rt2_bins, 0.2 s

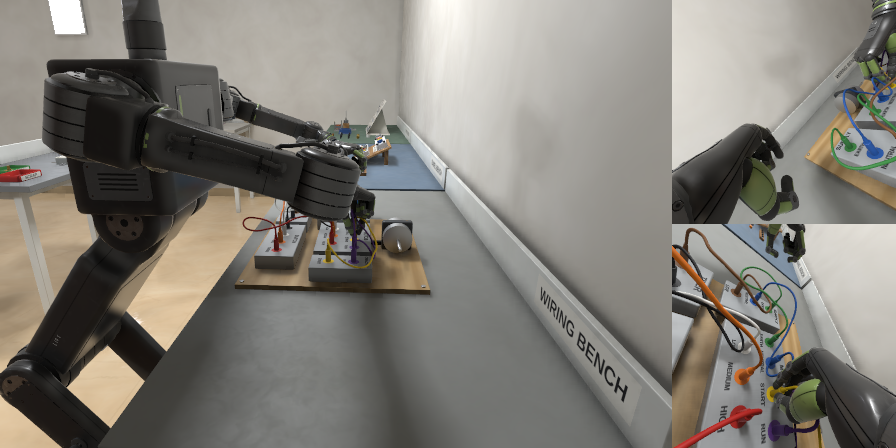R 379 197 61, 12 -2 -99, 50 87 4, 0, tips 15 40 123, 25 56 126, 6 51 124, -10 43 56, -22 42 51. L 379 530 120, 42 -22 -88, -77 42 -48, 15, tips 17 -26 106, 17 -68 108, 6 -44 74, -10 -40 66, -21 -39 59. Base. Camera 400 -747 407, -7 94 -33, 100 7 0

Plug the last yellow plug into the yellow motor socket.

0 128 128 128 128 128 128 235 127 111 133 130 140 131 129 142 131 128 126 134 129 126 131 128 128 128 128 128 128 216 128 128 128 128 128 128 128 128 128 128 128 128 128 128 128 128 128 128
